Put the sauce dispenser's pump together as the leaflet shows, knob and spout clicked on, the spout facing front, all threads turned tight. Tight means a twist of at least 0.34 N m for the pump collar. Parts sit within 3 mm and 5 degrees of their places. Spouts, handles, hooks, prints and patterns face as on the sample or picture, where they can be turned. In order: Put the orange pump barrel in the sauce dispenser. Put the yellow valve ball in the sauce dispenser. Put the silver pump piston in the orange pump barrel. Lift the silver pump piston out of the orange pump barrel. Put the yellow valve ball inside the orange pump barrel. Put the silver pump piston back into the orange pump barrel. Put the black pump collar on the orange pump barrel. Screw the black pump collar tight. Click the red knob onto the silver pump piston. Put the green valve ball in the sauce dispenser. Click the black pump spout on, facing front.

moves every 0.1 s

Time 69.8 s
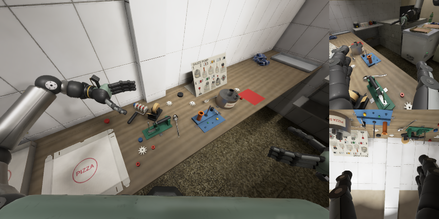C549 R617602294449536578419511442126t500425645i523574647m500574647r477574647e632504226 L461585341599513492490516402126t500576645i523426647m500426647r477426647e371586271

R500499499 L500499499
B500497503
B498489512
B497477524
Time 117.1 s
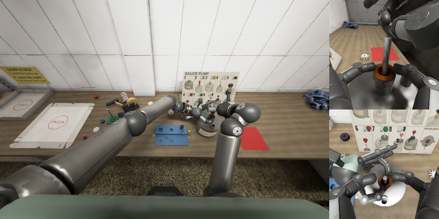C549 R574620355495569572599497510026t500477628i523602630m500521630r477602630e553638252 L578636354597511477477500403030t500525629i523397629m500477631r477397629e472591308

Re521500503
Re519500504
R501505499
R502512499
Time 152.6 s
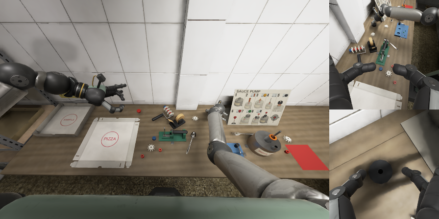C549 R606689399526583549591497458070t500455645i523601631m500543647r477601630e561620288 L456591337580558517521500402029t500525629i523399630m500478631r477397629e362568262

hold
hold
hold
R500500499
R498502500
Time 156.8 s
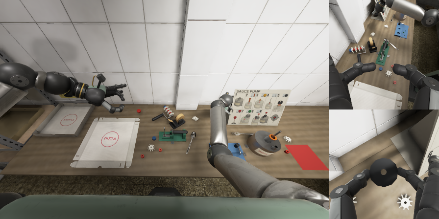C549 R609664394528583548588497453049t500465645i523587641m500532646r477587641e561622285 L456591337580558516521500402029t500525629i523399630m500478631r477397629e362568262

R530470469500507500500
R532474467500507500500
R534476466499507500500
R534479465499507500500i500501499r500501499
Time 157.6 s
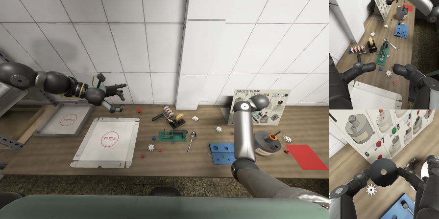C549 R635645367537583542577498437049t500465645i523585642m500532646r477585642e586627271 L456591337580558517521500402029t500525629i523399630m500478631r477397629e362568262

R534485464500507500500i500495502r500495502
R534486464500507500500
R535487463499507500500i500497501r500497501
R535489463499506500500
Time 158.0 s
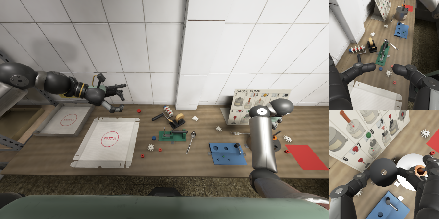C549 R651639351541583538570498429049t500465645i523580644m500532646r477580644e600625262 L456591337580558517521500402029t500525629i523399630m500478631r477397629e362568262

R534490464500506500500
R533493465500506500500
R530496467500505500500
R523500474500504500500
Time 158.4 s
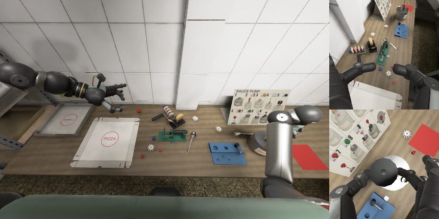C549 R667636334544583534563498422049t500465645i523579644m500532646r477579644e604625256 L456591338580558517521500402029t500525629i523399630m500478631r477397629e362568262

R516505482
R508509491499501500500
R502512496
R500508499
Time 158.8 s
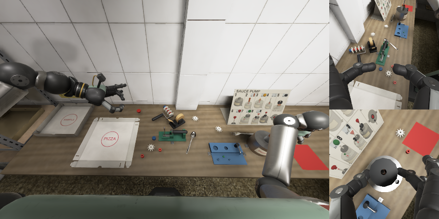C549 R671639330545583532561498421049t500465645i523579644m500532646r477579644e600627257 L456591338580558517521500402029t500525629i523399630m500478631r477397629e362568263

hold
hold
R500499498
hold
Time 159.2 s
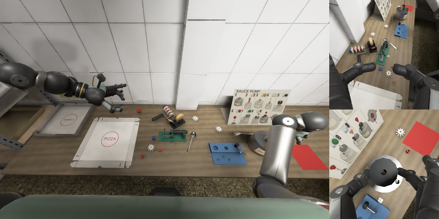C549 R671640330545583532561497421049t500465645i523579644m500532646r477579644e599628257 L456591338580558517521500402029t500525629i523399630m500478631r477397629e362568262

hold
R499499499
hold
R499499499
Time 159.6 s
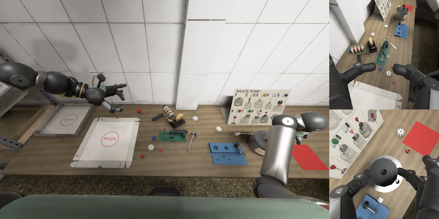C549 R671640330545583532561497421049t500465645i523579644m500532646r477579644e599628257 L456591338580558517521500402029t500525629i523399630m500478631r477397629e362568262

hold
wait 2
R500501501
R500502503
R500502502
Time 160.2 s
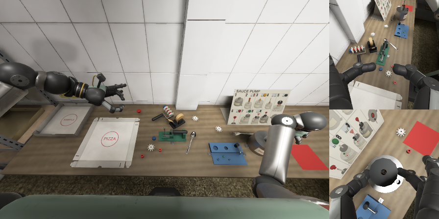C549 R671641331545583532561497421049t500465645i523579644m500532646r477579644e598628258 L456591338580558517521500402029t500525629i523399630m500478631r477397629e362568263

R500500500
hold
hold
hold
R501501499
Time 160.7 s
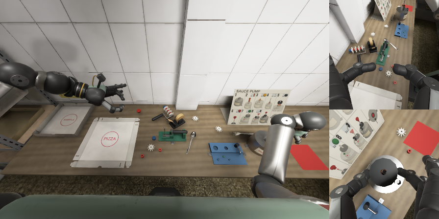C549 R671641331545583532561497421049t500465645i523579644m500532646r477579644e598628258 L456591338580558517521500402029t500525629i523399630m500478631r477397629e362568262

R501504499
R500505499
R500505498
R501505498
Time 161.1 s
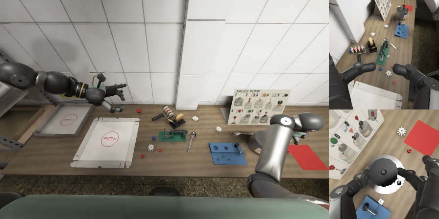C549 R671643331545583532561497421049t500465645i523579644m500532646r477579644e595629260 L456591338580558517521500402029t500525629i523399630m500478631r477397629e362568262

R500505499
R500505499
R500505499
R500505499
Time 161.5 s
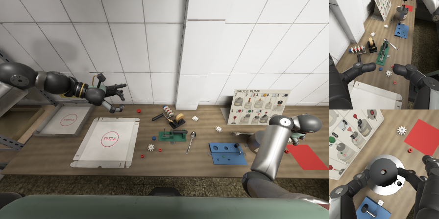C549 R672645331545583532561497421049t500465645i523579644m500532646r477579644e591630262 L456591338580558517521500402029t500525629i523399630m500478631r477397629e362568262

R500505498500501500500
R500503498
hold
R500500499
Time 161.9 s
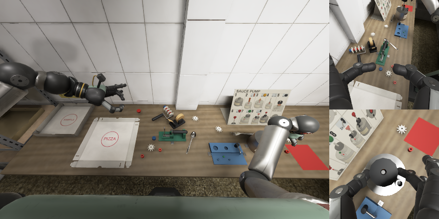C549 R672647331545583532561497421049t500465645i523579644m500532646r477579644e589630262 L456591338580558517521500402029t500525629i523399630m500478631r477397629e362568262

hold
hold
R499507498
R499518495
R498523494
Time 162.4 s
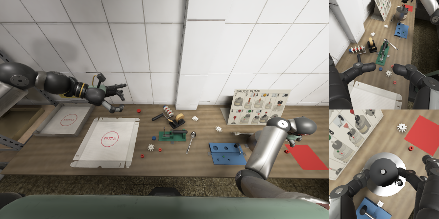C549 R671651330545583532561497421049t500465645i523579644m500532646r477579644e584631264 L456591338580558517521500402029t500525629i523399630m500478631r477397629e362568262

R498520496
R499516497
R500513498
R500509498
